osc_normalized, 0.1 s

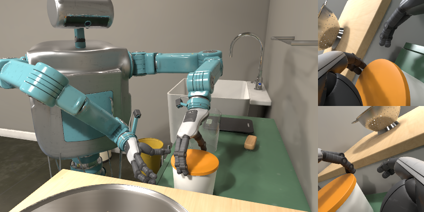R 549 114 869, 67 69 -29, 72 -70 0, 96, tips 15 -31 112, 21 124 112, 4 124 114. L 609 172 895, 23 11 -97, -50 87 -2, 96, tips 15 26 115, 21 -118 115, 4 -119 118. Camera 1095 -193 1231, -84 45 -29, 47 88 -1

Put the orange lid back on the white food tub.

[0.000, 0.000, 0.000, 0.000, 0.000, 0.000, -1.00, 0.000, 0.000, 0.000, 0.000, 0.000, 0.000, 0.000, 0.000, 0.000, 0.000, 0.000, 0.000, 0.000, 0.000, 0.000, -1.00, 0.000, 0.000, 0.000, 0.000, 0.000, 0.000, 0.000, 0.000, 0.000]
